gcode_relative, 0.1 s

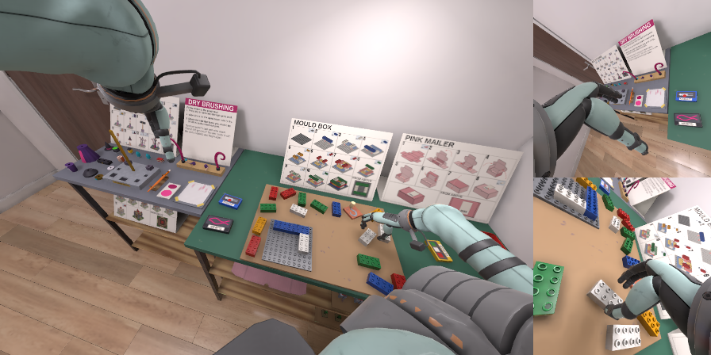R 199 -559 56, 0 0 -100, 99 13 0, 43, tips 13 11 104, 18 67 105, 3 67 105. L 475 -43 398, 0 0 -100, -100 0 0, 81, tips 13 10 103, 18 -89 104, 3 -90 105. Base. Camera 121 -47 594, 61 -41 -67, -52 -85 5

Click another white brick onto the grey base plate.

T1 G91 G1 X0.2 Y0.2 Z-6.4 A-0.1 B-0.2 C0.0 S43.3
